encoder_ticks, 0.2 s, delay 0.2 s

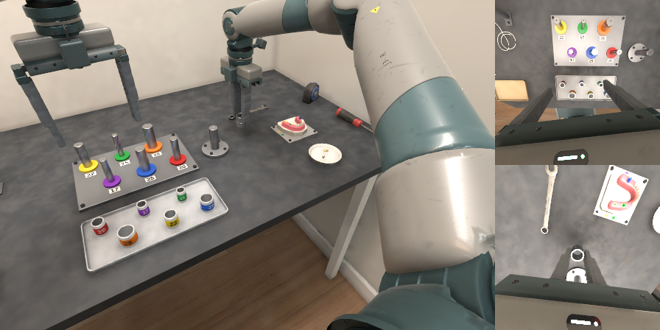R joints -62 137 39 63 124 -73 -84, 709 -509 71, 0 0 -100, -100 0 0, 31. L joints 111 -5 -92 59 109 -98 65, 642 -120 222, 0 0 -100, 0 -100 0, 128. Torso joints 564. Camera 123 -57 498, 59 -48 -64, -63 -78 0
1343,3612,2488,2763,3455,1214,1095,31,3308,1991,1004,2716,3293,938,2786,128,564

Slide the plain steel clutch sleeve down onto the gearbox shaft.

1427,3647,2498,2852,3465,1173,1198,20,3308,1991,1004,2715,3293,938,2785,128,563
